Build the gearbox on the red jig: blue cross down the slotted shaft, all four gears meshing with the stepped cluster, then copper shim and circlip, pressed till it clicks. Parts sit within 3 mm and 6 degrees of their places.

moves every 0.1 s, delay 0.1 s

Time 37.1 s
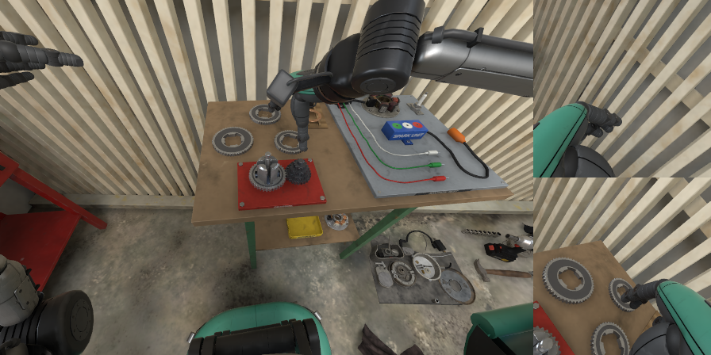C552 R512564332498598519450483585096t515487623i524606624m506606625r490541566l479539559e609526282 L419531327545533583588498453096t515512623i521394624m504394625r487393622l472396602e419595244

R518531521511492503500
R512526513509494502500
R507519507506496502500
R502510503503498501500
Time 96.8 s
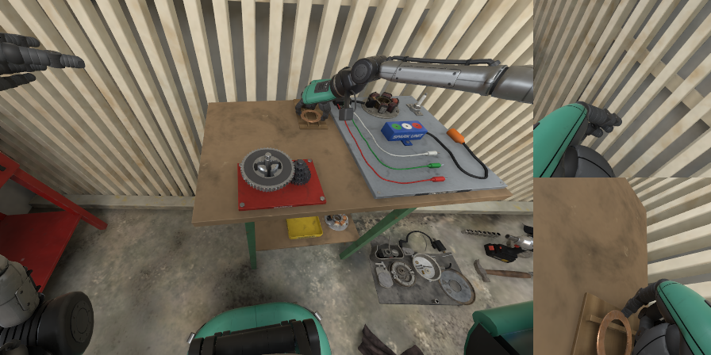C552 R534592383514591540405501532041t515508625i515585626m506543567r490540560l479540555e597525292 L419531327545533583588498453096t515512623i521394624m504394625r487393622l472396602e420595243

R500486499
R500489500e500494499
Rm500501499r500501499l500501499e499495500
hold
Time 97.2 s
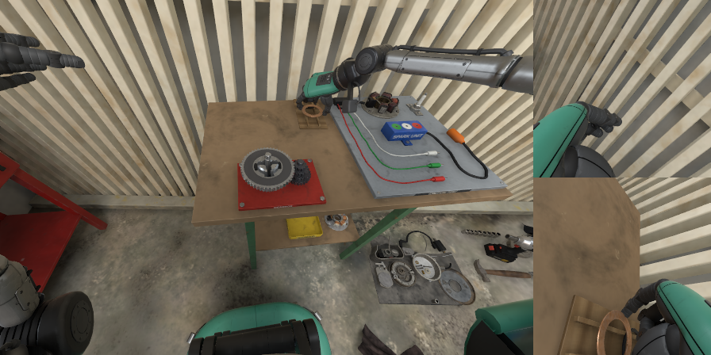C552 R534587383514591540405501532041t515508625i515585626m507543565r490541559l478541553e598523291 L419531327545533583588498453096t515512623i521394624m504394625r487393622l472396602e420595244

hold
hold
R500495499
R500490499500501500500
R499482498500502500500
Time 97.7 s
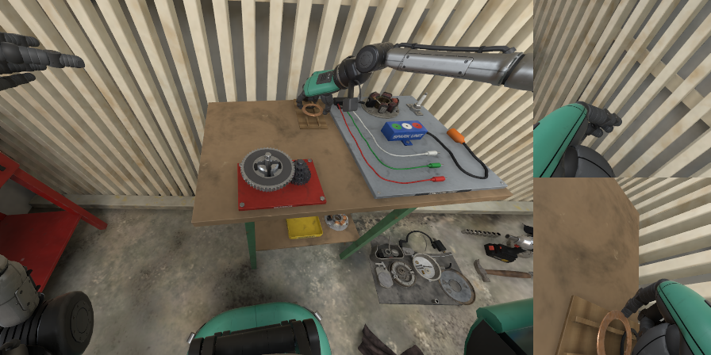C552 R534586383514591540405501532042t515508625i515585626m506544564r490541558l478542552e598523291 L419531327545533583588498453096t515512623i521394624m504394625r487393622l472396602e420595243

R498475496500503500500
R495468491500504500500
R491464484500504500500e504479491 Le500501500
R486468475500504500500
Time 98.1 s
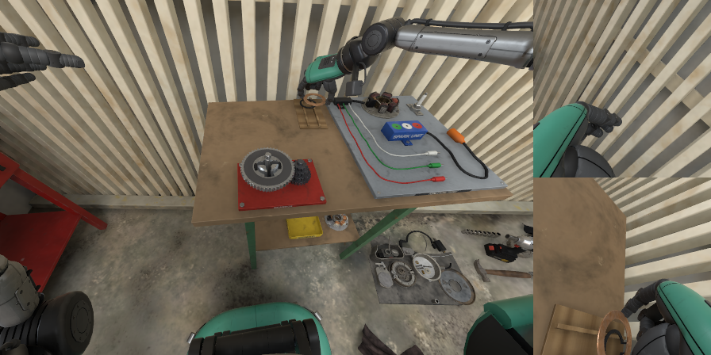C552 R533575380516591539407501537042t515508625i515585626m506544564r490541558l478542552e599518289 L419531327545533583588498453096t515512623i521394624m504394625r487393622l472396602e420595243

R483475468500505500500
R480485463500505500500
R477491459500505500500
R477497457499505500500e503487491
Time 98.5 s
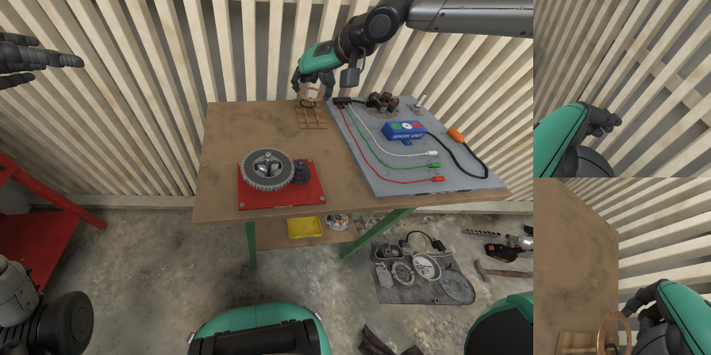C552 R526566366519590539410501543042t515508625i515585626m506544564r490541558l478542552e602510284 L419531327545533583588498453096t515512623i521394624m504394625r487393622l472396602e420595244

R477499457499506501500e500487493
R476500457499506501500
R476500458499505500500
R477499458500505500500
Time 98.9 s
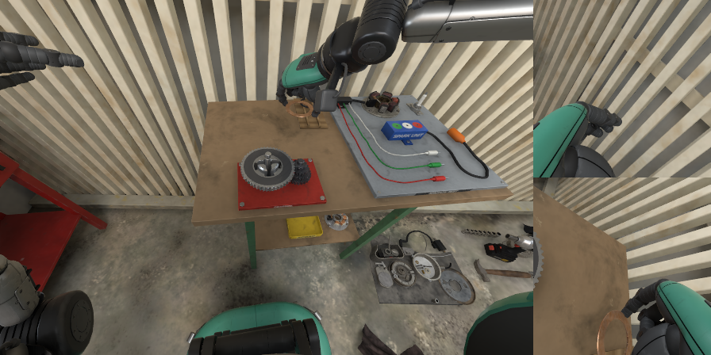C552 R517565347521591536413500550042t515508625i515585626m506544564r490541558l478542552e603505281 L419531327545533583588498453096t515512623i521394624m504394625r487393622l472396602e420595244

R477500457500505500500t502506500i500493500r499501499
R476500457499505500500e486484504
R477499458499505500500
R479500462499505500500
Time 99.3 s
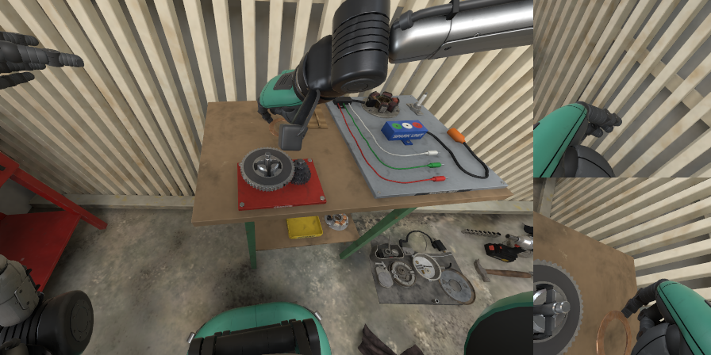C552 R507565329524591535417500556042t517508625i515585626m506544564r490542557l478542552e599501282 L419531327545533583588498453096t515512623i521394624m504394625r487393622l472396602e419595244

R482502467499504500500t499507500
R487508476
R491514484500501500500
R496514492
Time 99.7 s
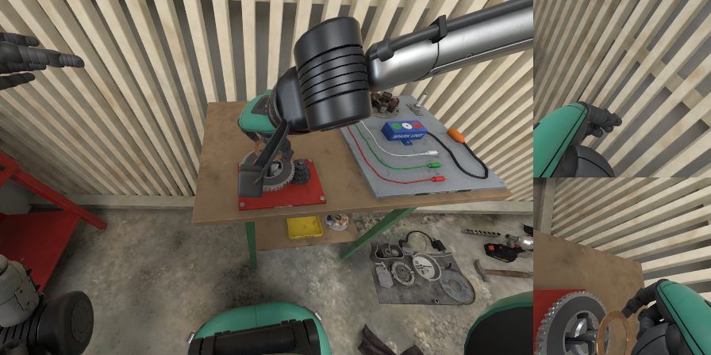C552 R501567316526591533420501560042t516508625i515585626m506544564r490542557l478542552e591496285 L419531327545533583588498453096t515512623i521394624m504394625r487393622l472396602e420595244

R499510497e495500503
R500505500
hold
hold
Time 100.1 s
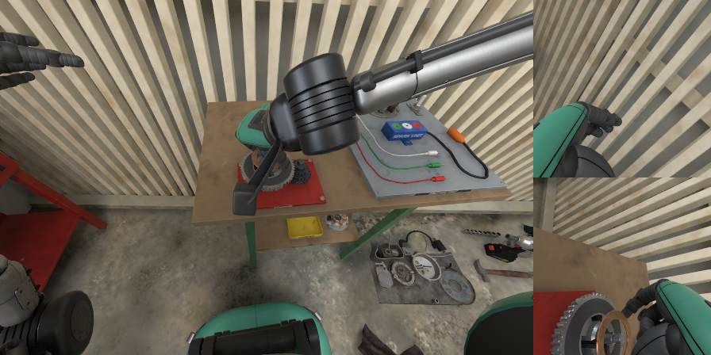C552 R500571314526591533420501560042t516508625i515585626m506544564r490542557l478542552e588496286 L419531327545533583588498453096t515512623i521394624m504394625r487393622l472396602e420595244

hold
R500503501
R500507501
R501509501
R501510501
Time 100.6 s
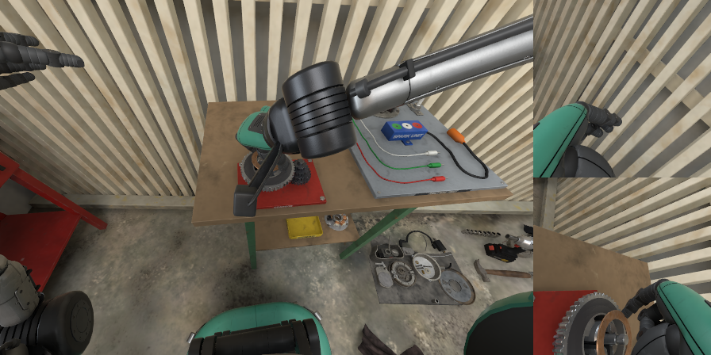C552 R500573315526591533420501560042t516508625i515585626m506544564r490542557l478542552e588497287 L419531327545533583588498453096t515512623i521394624m504394625r487393622l472396602e420595244

R500509501
R500507501
hold
hold
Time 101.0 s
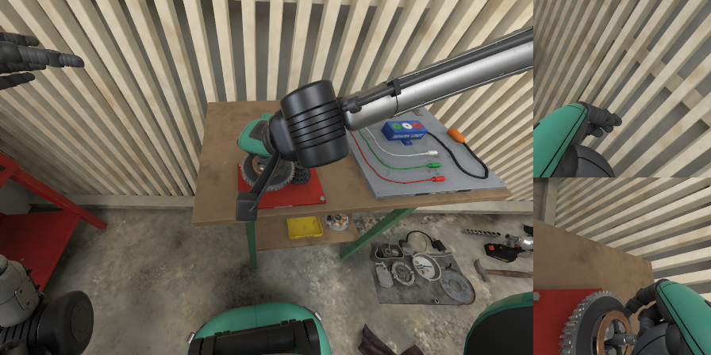C552 R500576315526591533420501560042t515508625i515585626m506544564r490542557l478542552e587499289 L419531327545533583588498453096t515512623i521394624m504394625r487393622l472396602e420595244

hold
Rt500505500i500495500
Rt500502500i500498500
Rt500499500i500501500
Rt500499500i500501500
Rt500498500i500502500
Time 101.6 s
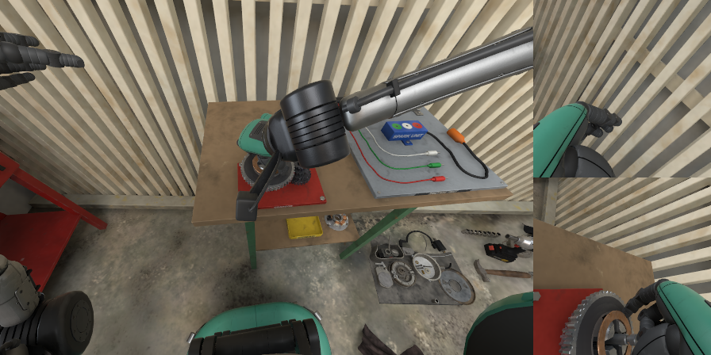C552 R501576315526591533420501560043t514507625i515586625m506544564r490542557l478542552e587499289 L419531327545533583588498453096t515512623i521394624m504394625r487393622l472396602e420595244

hold
hold
R500501500t501498500
R500500500
